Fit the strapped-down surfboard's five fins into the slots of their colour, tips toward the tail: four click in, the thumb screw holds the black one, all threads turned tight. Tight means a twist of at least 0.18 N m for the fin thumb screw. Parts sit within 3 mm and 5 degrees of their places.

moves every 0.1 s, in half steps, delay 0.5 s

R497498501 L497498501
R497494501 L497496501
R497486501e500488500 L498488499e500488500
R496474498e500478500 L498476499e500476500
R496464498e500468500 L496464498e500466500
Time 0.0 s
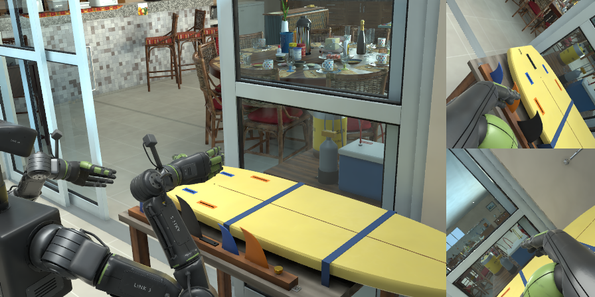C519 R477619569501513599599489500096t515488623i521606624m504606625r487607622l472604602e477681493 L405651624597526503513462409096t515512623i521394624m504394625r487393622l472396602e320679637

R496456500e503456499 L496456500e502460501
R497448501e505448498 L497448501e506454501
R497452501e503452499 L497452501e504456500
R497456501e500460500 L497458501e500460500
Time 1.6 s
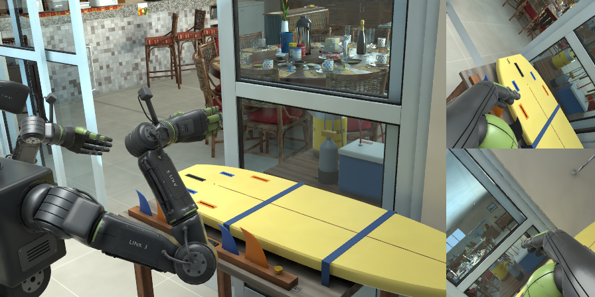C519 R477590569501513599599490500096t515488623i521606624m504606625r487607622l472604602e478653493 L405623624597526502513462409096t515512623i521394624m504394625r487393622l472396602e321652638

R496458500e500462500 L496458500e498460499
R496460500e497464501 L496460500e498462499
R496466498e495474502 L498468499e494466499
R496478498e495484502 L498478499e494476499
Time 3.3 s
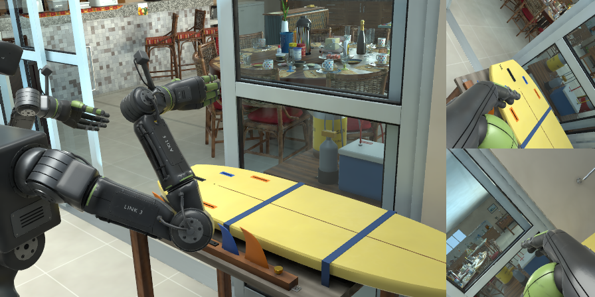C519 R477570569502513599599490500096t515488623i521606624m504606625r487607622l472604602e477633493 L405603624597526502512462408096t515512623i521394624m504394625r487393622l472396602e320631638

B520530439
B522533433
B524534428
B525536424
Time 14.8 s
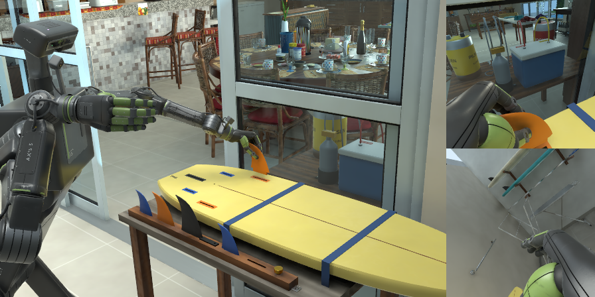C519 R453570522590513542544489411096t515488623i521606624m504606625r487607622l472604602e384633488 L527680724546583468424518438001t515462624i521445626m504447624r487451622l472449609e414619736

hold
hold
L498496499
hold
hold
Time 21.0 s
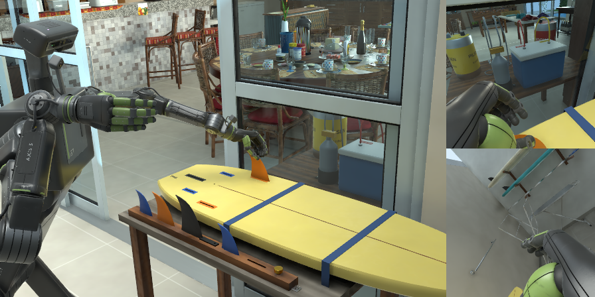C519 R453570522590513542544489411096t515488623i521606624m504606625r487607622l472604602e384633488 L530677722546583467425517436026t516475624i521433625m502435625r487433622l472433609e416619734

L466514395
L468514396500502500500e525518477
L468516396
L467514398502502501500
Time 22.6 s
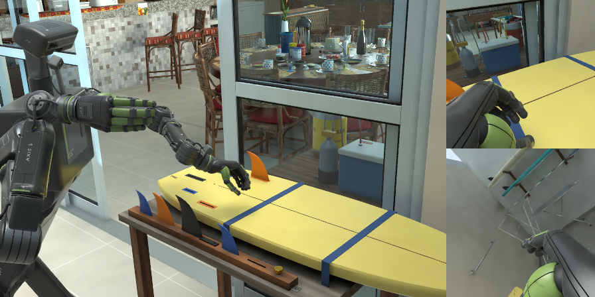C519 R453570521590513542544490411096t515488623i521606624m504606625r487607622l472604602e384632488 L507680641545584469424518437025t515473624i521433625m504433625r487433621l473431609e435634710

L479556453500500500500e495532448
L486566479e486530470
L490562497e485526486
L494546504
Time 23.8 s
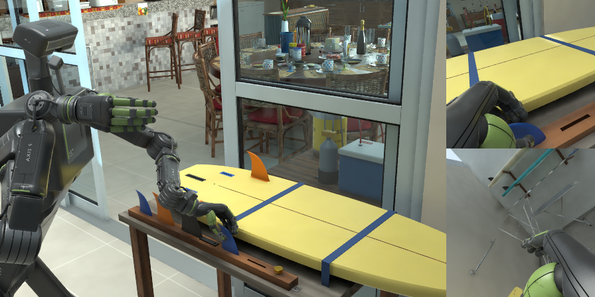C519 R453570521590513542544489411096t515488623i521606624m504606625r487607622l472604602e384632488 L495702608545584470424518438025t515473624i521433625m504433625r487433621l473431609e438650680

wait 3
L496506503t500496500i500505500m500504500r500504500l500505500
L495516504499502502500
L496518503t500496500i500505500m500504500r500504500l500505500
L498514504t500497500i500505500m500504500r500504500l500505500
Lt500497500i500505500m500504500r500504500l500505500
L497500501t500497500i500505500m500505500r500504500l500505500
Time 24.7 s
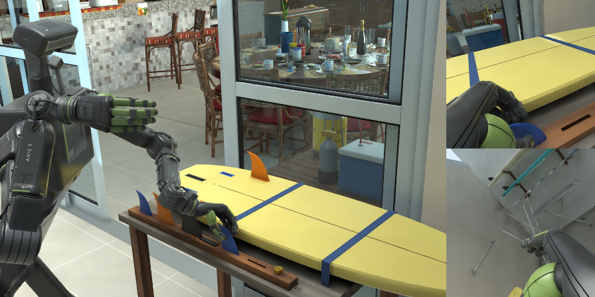C519 R453570521590513542544490411096t515488623i521606624m504606625r487607622l472604602e384632488 L495702608545584470424518438025t515473624i521433625m504433625r487433621l473431609e438650681

Lt500497500i500505500m500505500r500505500l500505500
Lt500496500i500505500m500505500r500505500l500505500
Li500506500m500505500r500505500l500506500
Lt500496500m500505500r500505500
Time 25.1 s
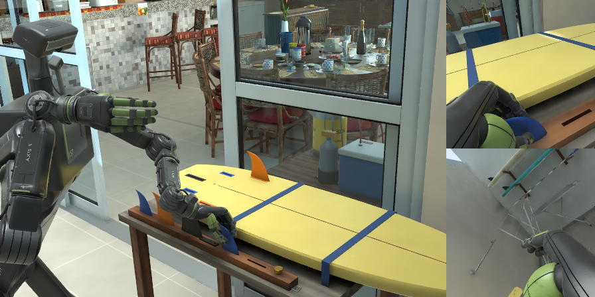C519 R453570521590513542544490411096t515488623i521606624m504606625r487607622l472604602e384632488 L494705609544585469423518439016t515469624i521439625m504437625r487437621l473437609e437651681

Lt500499500i500503499m500502500r500506500l500503500
Lt500495498i500504498m500500499r500506500l500503500
Lt501491497i500506497m500500499
Lt501488496i499507497
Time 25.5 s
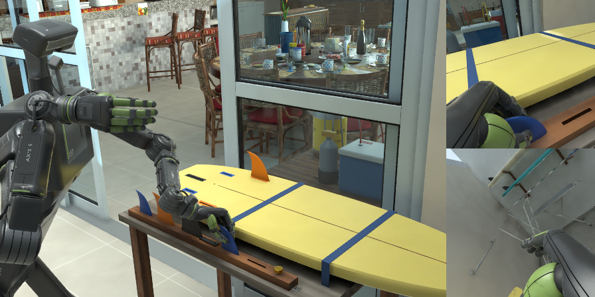C519 R453570521590513542544490411096t515488623i521606624m504606625r487607622l472604602e384632488 L494706608544585469423518439006t515465624i521445626m504443625r487443621l472443609e437651681

Li499508497
L497498501m500501500l500501500
hold
Li499509497
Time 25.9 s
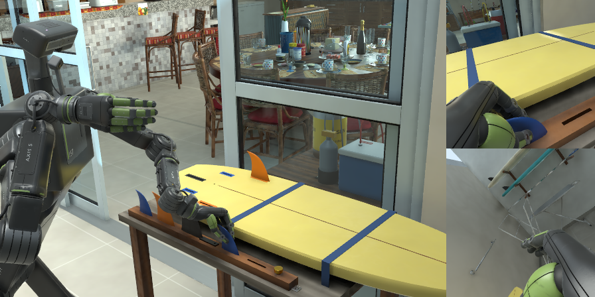C519 R453570521590513542544490411096t515488623i521606624m504606625r487607622l472604602e384632488 L494705608544585469423518439003t515465625i521446626m504447625r487450622l472448610e437651681

hold
hold
L499478502
L500454504502500501500e514480507
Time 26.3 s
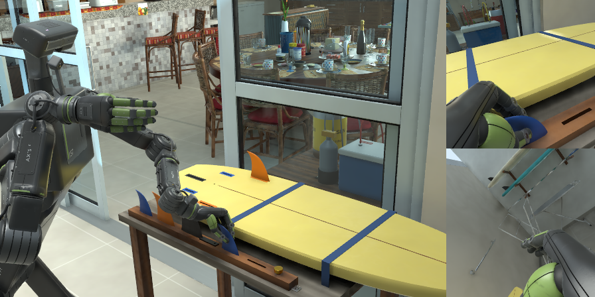C519 R453570521590513542544490411096t515488623i521606624m504606625r487607622l472604602e384632488 L494706608544585469423518439002t515463624i521446626m504447624r487452622l472450610e437651680

L501426507e520468515
L499412515r501502499e518464523
L497412537e512462542
L498426564e503464564
L499452589e488468584
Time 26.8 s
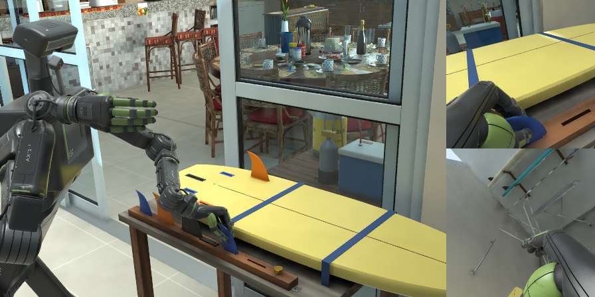C519 R453570521590513542544490411096t515488623i521606624m504606625r487607622l472604602e384632488 L494703608544585470423518439001t515463624i521446626m504448625r487452622l472450610e437651681

L498476605e474472595
L497492611e463474598
L497500611e456474594
L497500611e449470591
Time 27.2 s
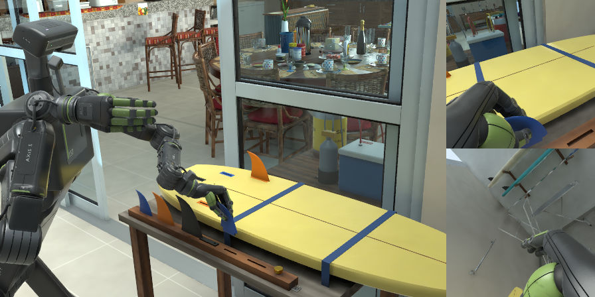C519 R453570521590513542544490411096t515488623i521606624m504606625r487607622l472604602e384632488 L494686614543585470423518439001t515463624i521446626m504448625r488452622l472450610e441644687

L497500611e443466585
L497500611e439464579
L497500611e437462571
L497500611e433462565
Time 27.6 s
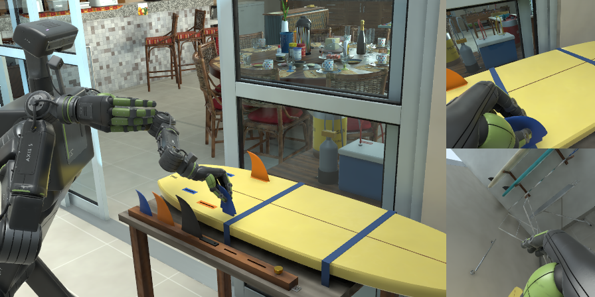C519 R453570522590513542544489411096t515488623i521606624m504606625r487607622l472604602e384633488 L494681636543585470423518439001t515463624i521446626m504448625r488452622l472450610e436637706

L498498609e435458557
L497500611e434460549
L497498611e438456542
L497500611
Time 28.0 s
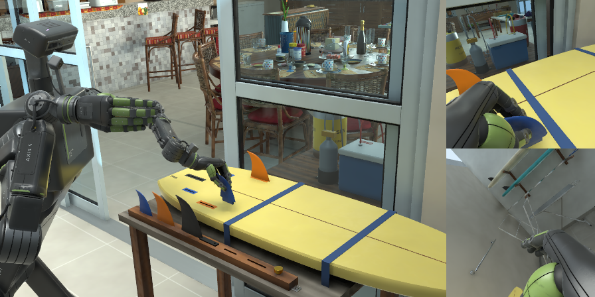C519 R453570522590513542544489411096t515488623i521606624m504606625r487607622l472604602e384633488 L494682659543585470423518439001t515463624i521446626m504448625r488452622l472450610e424630725

L500498610
L498500609
L498498609m500502499r500501500
L497500611
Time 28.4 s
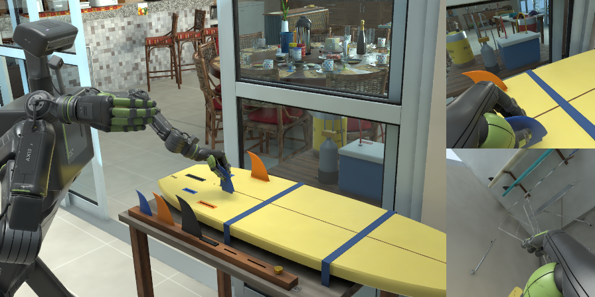C519 R453570522590513542544489411096t515488623i521606624m504606625r487607622l472604602e384633488 L494682683543585470423517439001t515463624i521446626m504448625r488452622l472450610e410622737

L498498609
L498498605
L497498597
L497498577
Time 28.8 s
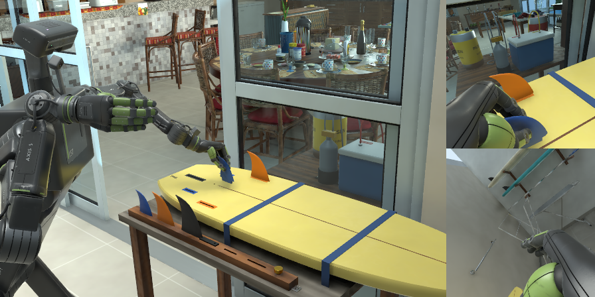C519 R453570522590513542544489411096t515488623i521606624m504606625r487607622l472604602e384633488 L494683707543585470423517439001t515463624i521446626m504448625r488452622l472450610e398614744

L497498555
L497498528
hold
hold
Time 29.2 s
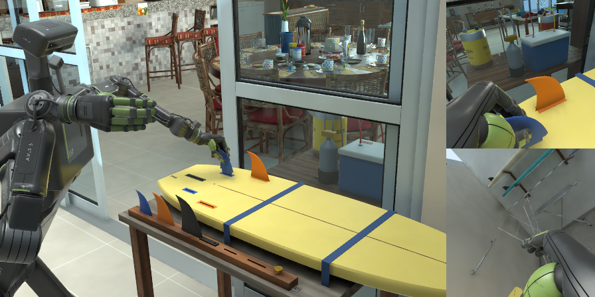C519 R453570522590513542544489411096t515488623i521606624m504606625r487607622l472604602e384633488 L494683730543585470423517439001t515463624i521446626m504448624r487451622l472450610e390609746

hold
hold
hold
L498496495
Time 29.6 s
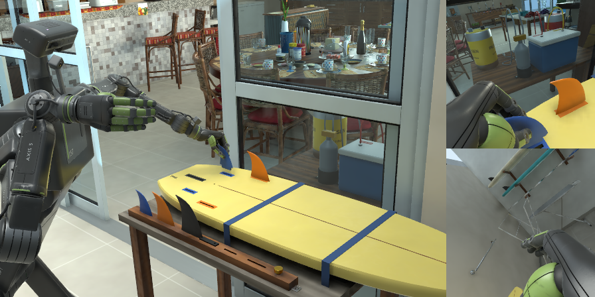C519 R453570522590513542544489411096t515488623i521606624m504606625r487607622l472604602e384633488 L494683740543585470423517439001t515463624i521446626m504448624r487451622l472450610e389608746

hold
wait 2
L500508500497494501500
L502518501495490504500
L503522499
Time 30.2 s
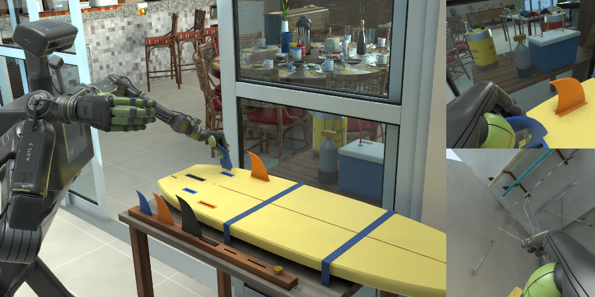C519 R453570522590513542544489411096t515488623i521606624m504606625r487607622l472604602e384633488 L494683739543585470423517439001t515463624i521446626m504448624r487451622l472450610e389608746

L500520500
L498520499
L498516499
L496508498t502491497i500508497r500502499
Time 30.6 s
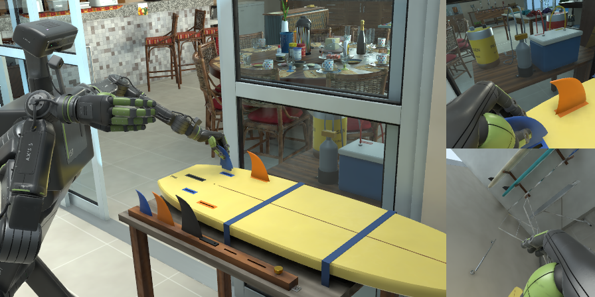C519 R453570522590513542544489411096t515488623i521606624m504606625r487607622l472604602e384633488 L494685739543585470424516437001t515463624i521446626m504448624r487451622l472450610e389608746

hold
L498498499
hold
Lt502486495i499510496m501502498
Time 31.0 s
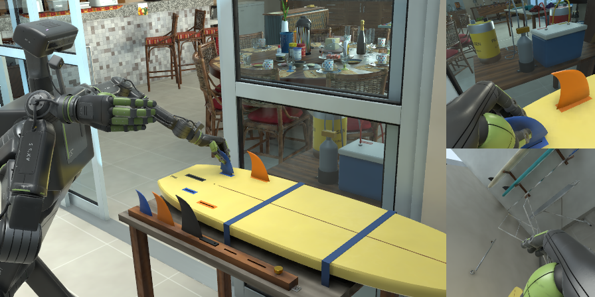C519 R453570522590513542544489411096t515488623i521606624m504606625r487607622l472604602e384633488 L494690740543585470425515435001t515463624i521446626m504448624r487452622l472450610e392611746

L498502499t504471487i498517492m501506496r501503498
L498506499t506458475i497526486m501510494r501505498
L498508499t507457474i497527486r501505497
L498508499t506458474i497528485m500511494r501506497
L499508497
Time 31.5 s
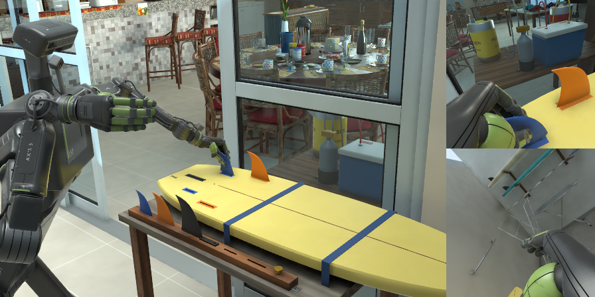C519 R453570522590513542544489411096t515488623i521606624m504606625r487607622l472604602e384633488 L494691739543585470425515435001t515464624i521447626m504448624r487452622l472450610e392611745

L501512498r502506497
L501518498
L501522498
L501526498499500502500
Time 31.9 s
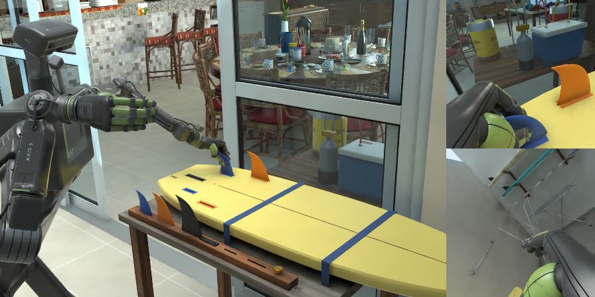C519 R453570522590513542544489411096t515488623i521606624m504606625r487607622l472604602e384633488 L494692740543585470425515435000t516461623i522447626m504449623r487452621l472450610e393612745

L501530498t506457473m503509496
L501534498
L501538498
L505502503499500502500
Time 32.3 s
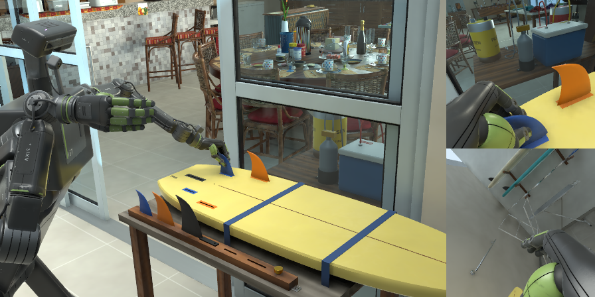C519 R452570522590513542544489411096t515488623i521606624m504606625r487607622l472604602e384633488 L494693740544585470426516435000t516461623i521447626m502450623r487453621l472450610e393613745

L505502503499500502500
hold
hold
hold
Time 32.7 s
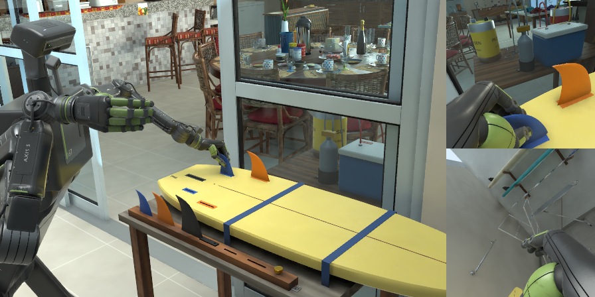C519 R452570521590513542544489411096t515488623i521606624m504606625r487607622l472604602e384633488 L494693740545584470426516435000t517461623i521447626m503449623r488453621l472450610e393614745

hold
L505498503
L504492502
hold
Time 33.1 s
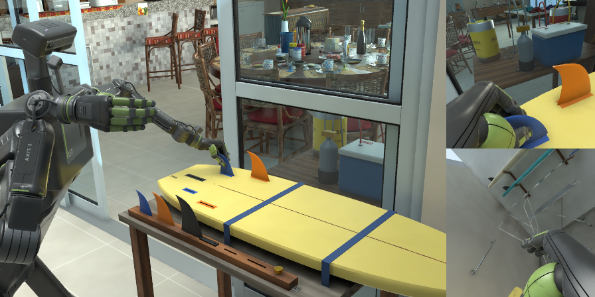C519 R453570522590513542544489411096t515488623i521606624m504606625r487607622l472604602e384633488 L494693740544584470425516435000t517461623i521447626m503450624r488453621l472450610e393613745

L504492502
hold
hold
L504490502t502476489i499515494m501505497r501503499
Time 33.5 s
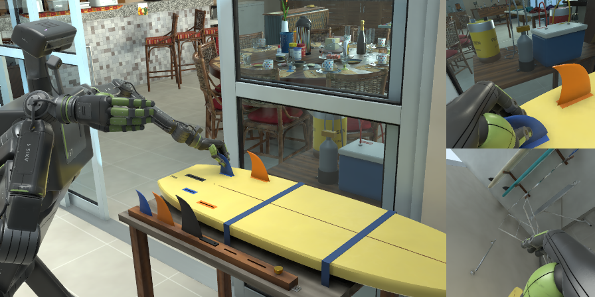C519 R452570522590513542544489411096t515488623i521606624m504606625r487607622l472604602e384633488 L494693740544585470425516435000t516461623i521447626m503450624r488453621l472450610e393613745

L505488503t501500500i500501500m500501500r500501500
L504486502t500502500i499498500m500498500r500498500l500498500
L504484500t500503500i499495500m499495500r500496500l500495500
L505480496t500507499i499488499m500488500r499480502l500487500
L504474493t500510499i500486499m500486501r500483501l500484500
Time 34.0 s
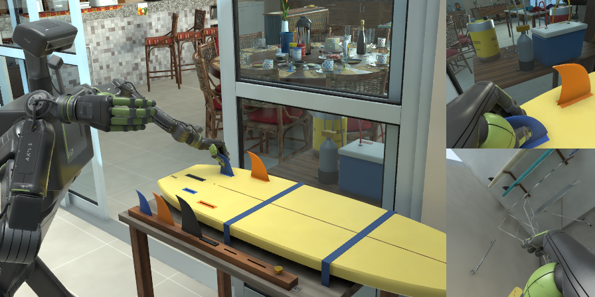C519 R453570522590513542544489411096t515488623i521606624m504606625r487607622l472604602e384633488 L494693740544585470425515435000t516461623i521447626m503449624r488453621l472450610e392613745

L504460488i500490499r500488500l500489500
L506446483t499503500i500496500r500494499l500492500
L509436482t499499501m501498501r500497499
L509436482
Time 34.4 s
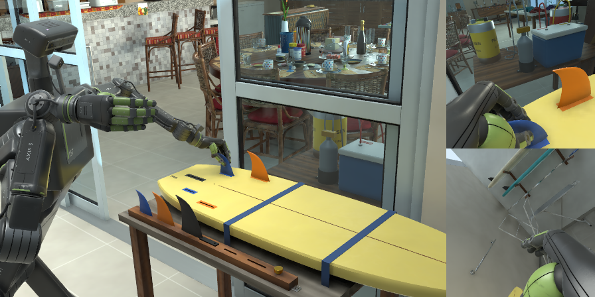C519 R453570522590513542544489411096t515488623i521606624m504606625r487607622l472604602e384633488 L495691740544585470426515435005t516467624i521446626m503448624r488452621l472449609e392612745

L507446486
L505462489t500499500
L503480495
L499492497
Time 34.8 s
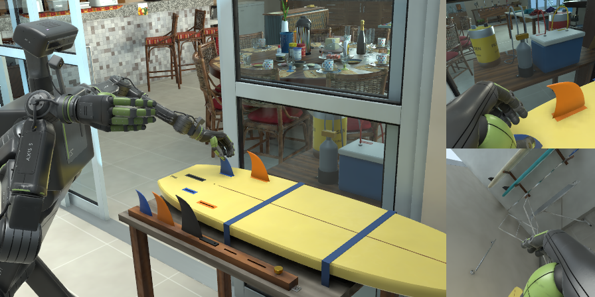C519 R453570522590513542544489411096t515488623i521606624m504606625r487607622l472604602e384633488 L497682737544585470426516435027t515475624i521433625m503434625r487434622l472433610e391609746

hold
hold
B499500501
B492496507
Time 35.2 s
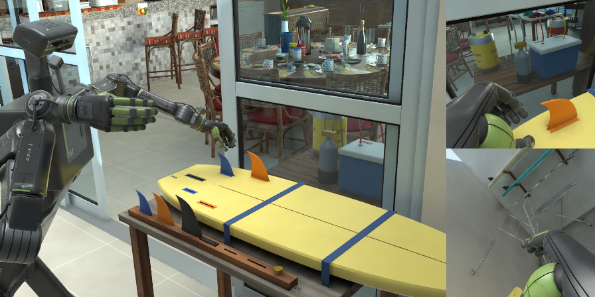C519 R453570522590513542544489411096t515488623i521606624m504606625r487607622l472604602e384633488 L498673735544585470426516435026t515474624i521433625m504433626r487433621l472431610e389607746

B480490519
B467483532
B456478542
B449475547
B448474548
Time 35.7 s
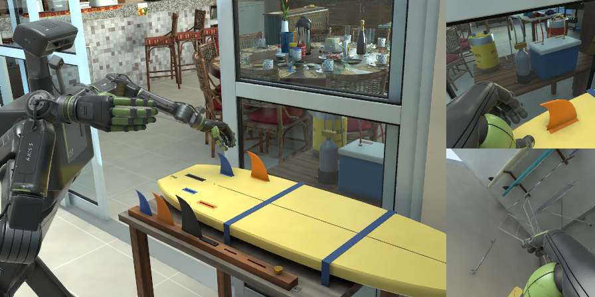C519 R453570522589514543544489411096t515488623i521606624m504606625r487607622l472604602e384633488 L498672735544585470426516435025t515473624i521433625m504433626r487433621l472431610e388607746

B453476545
B461480538
B473486527
B487493514
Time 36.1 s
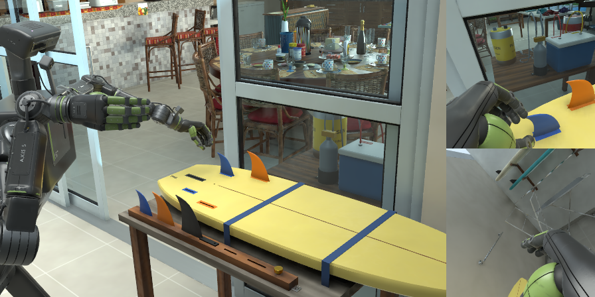C519 R446570526585513551553489416096t515488623i521606624m504606625r487607622l472604602e382633485 L470672742547585475433516428025t515473624i521433625m504433626r487433621l472431610e363606743

hold
hold
hold
hold
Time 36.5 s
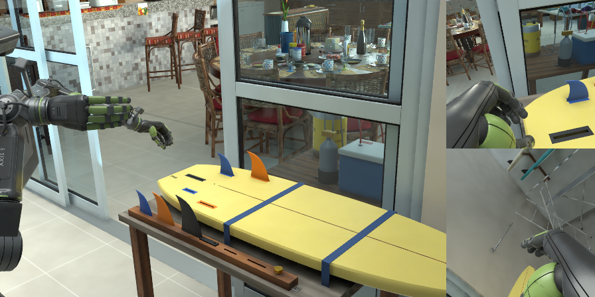C519 R436570528578513561562489422096t515488623i521606624m504606625r487607622l472604602e378633481 L435671746550584480442516420025t515473624i521433625m504433626r487433621l472431610e326607734

hold
hold
hold
hold
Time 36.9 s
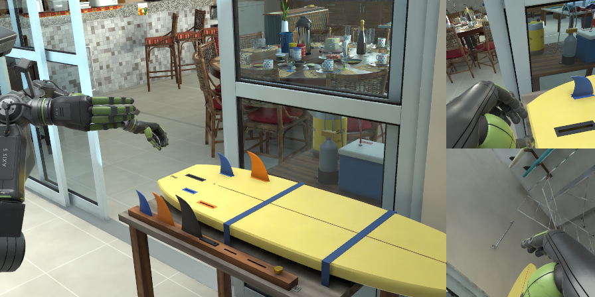C519 R437570530577514563564490424096t515488623i521606624m504606625r487607622l472604602e378633480 L430672747550585481443516419025t515473624i521433625m504433626r487433621l472431610e320607732

hold
L506500479500502500500
L514500451500504500500
L521500423500506500500
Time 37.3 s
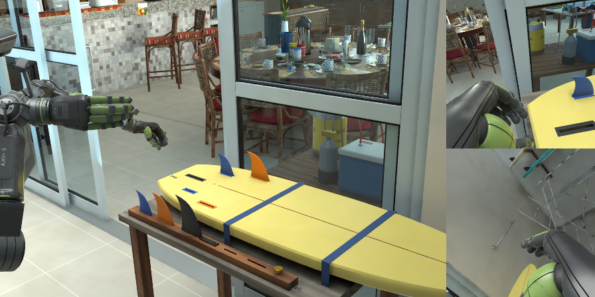C519 R436570529577513563564489424096t515488623i521606624m504606625r487607622l472604602e378633480 L429672747550584481444516419025t515473624i521433625m504433626r487433621l472431610e320607732

L528500406500506500500
L531502395501508498500
L533502391503508499500
L533502391502508501500
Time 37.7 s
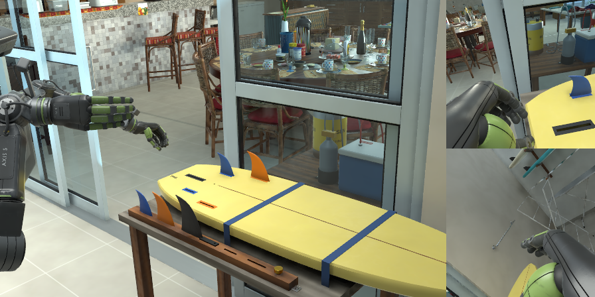C519 R436570530577514563564489424096t515488623i521606624m504606625r487607622l472604602e378633480 L430672744550585481443516420025t515473624i521433625m504433626r487433621l472431610e320607732

L532502393500508500500
L532504393500508500500e560530488
L532504393500510500500
L532502393501510498500
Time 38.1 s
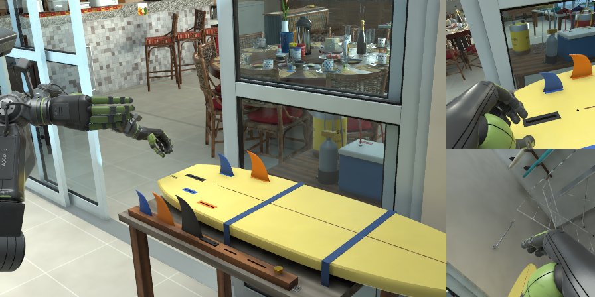C519 R436570529577513563564489424096t515488623i521606624m504606625r487607622l472604602e378633480 L437673724549584479439516423025t515473624i521433625m504433626r487433621l472431610e326611732

L532502393501508498500
L532502393500508500500
L532502393500508500500e576530462
L531502395500508500500
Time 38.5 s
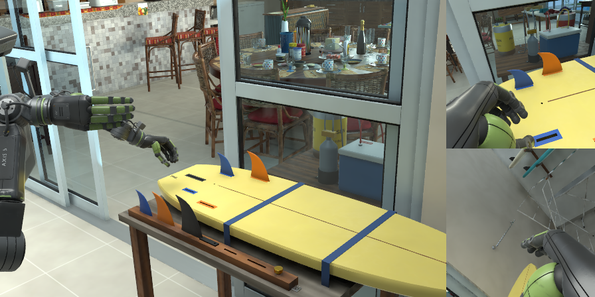C519 R436570529577513563564489424096t515488623i521606624m504606625r487607622l472604602e378633480 L444674701548585477434516426025t515473624i521433625m504433626r487433621l472431610e337618730

L533502396500508500500
L531504395500508500500
L531506397501508498500e569526439
L528514402501508498500e563522438
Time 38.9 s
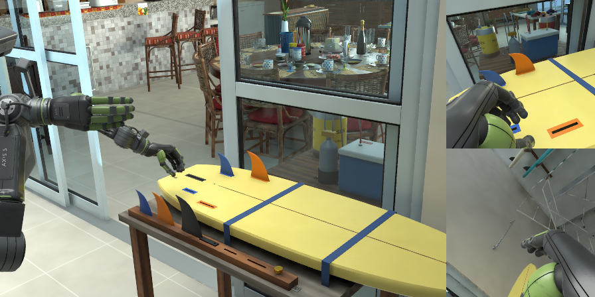C519 R436570529577513563564489424096t515488623i521606624m504606625r487607622l472604602e378633480 L451675678546585474430517431025t515473624i521433625m504433626r487433621l472431610e352626724

L525526416500508500500
L513548444
L503564472500502500500
L496562494
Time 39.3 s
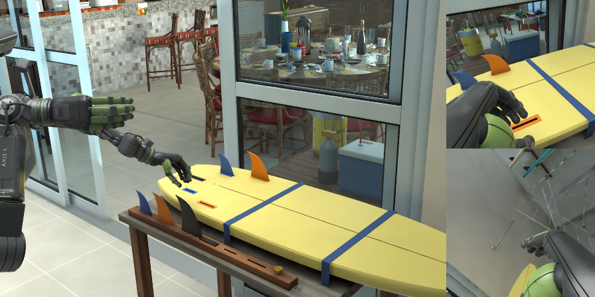C519 R436570529577513563564490424096t515488623i521606624m504606625r487607622l472604602e378632480 L458676655545585471426517435025t515473624i521433625m504433626r487433621l472431610e367633714

L494548504e493518492
L495526504
L497508501
hold
